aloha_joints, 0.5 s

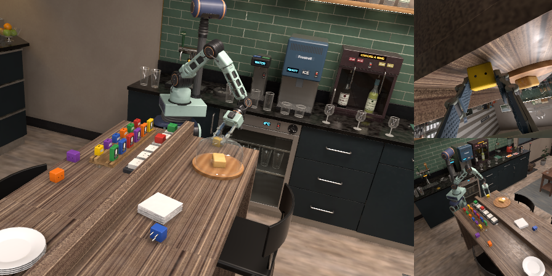R joints -19 42 25 110 -81 74 -30, 528 113 36, 51 -64 -57, 79 62 1, 47. Torso joints 451. Base. Camera 2335 -579 842, -87 30 -39, 28 95 12
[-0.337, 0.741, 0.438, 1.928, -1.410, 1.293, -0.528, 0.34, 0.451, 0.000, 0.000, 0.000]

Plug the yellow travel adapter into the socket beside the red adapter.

[-0.208, 0.552, 0.470, 2.002, -1.364, 1.144, -0.546, 0.27, 0.451, 0.000, 0.000, 0.000]
